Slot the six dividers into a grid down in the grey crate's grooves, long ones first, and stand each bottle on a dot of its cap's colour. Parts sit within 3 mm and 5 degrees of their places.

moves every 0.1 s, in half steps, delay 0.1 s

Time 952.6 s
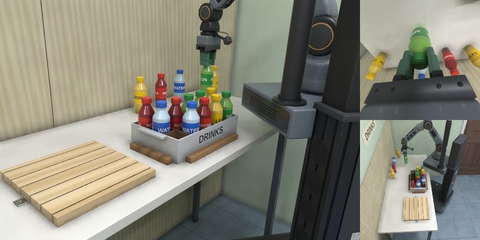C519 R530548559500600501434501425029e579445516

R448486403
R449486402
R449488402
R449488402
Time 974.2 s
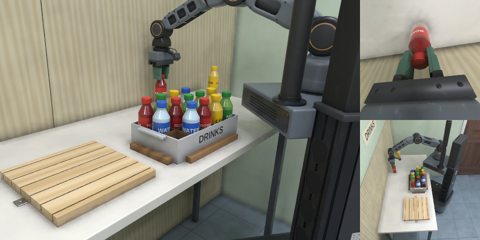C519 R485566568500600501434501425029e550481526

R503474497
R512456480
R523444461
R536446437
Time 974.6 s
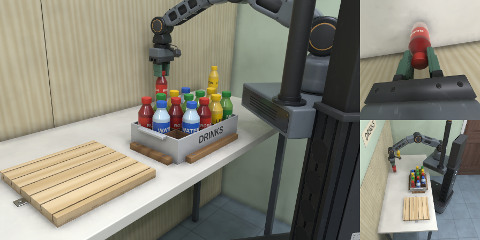C519 R486561567500600501434501425029e551476524

R546456422
R554468415
R554472412
R555474410
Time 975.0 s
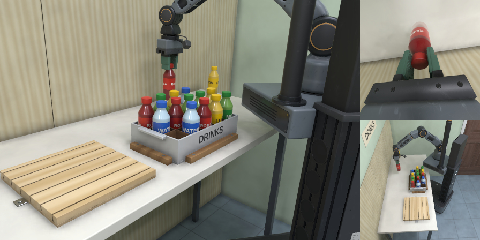C519 R496551549500600501434501425029e562455512

R555474410
R554476412
R552478410
R554480412
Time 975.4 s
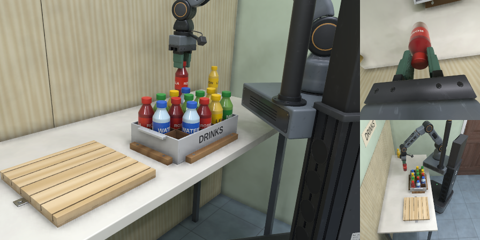C519 R507547532500600501434501425029e570447504

R551484417
R538494436
R525504457
R513506479
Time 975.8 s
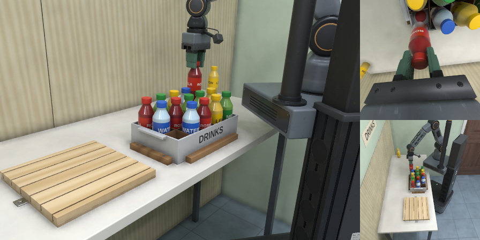C519 R517544516500600501434501424029e580440496

R504502493
hold
hold
R499514501
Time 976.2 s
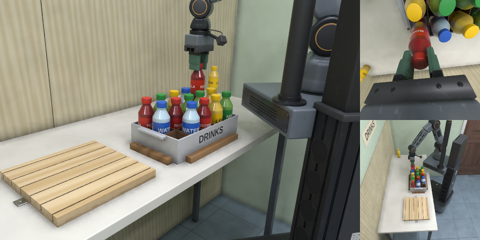C519 R518545513500600501434501424029e581439495

R499530501
R500546500
R500552500
R500558500
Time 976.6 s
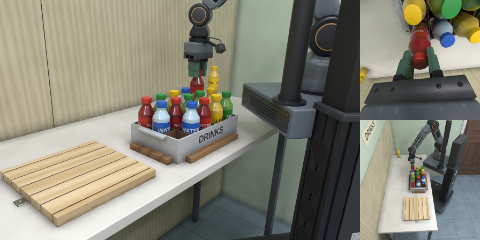C519 R518552513500600501434501424029e577441496

R500558500
R501546501
R501530501501500501511
R501514501
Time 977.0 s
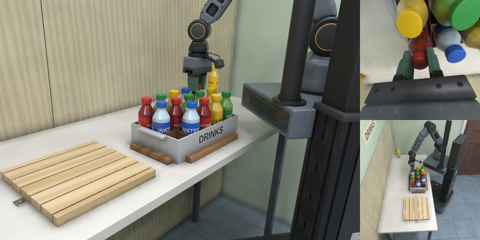C519 R518563513500600501434501424029e569446498

R501502499500500500500
R501502499
hold
hold
